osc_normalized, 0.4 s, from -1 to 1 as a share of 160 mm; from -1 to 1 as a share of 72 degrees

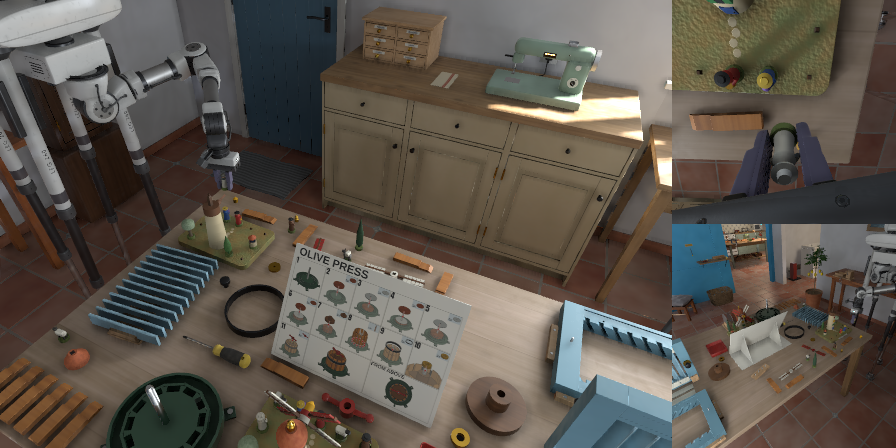R 639 84 132, 0 -1 -100, -96 -28 0, 25. Base. Camera 1500 -811 972, -34 69 -64, 89 46 2

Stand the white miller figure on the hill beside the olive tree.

[0.000, 0.000, 0.000, 0.000, 0.000, 0.000, 0.63, -0.086, -0.157, 0.000]
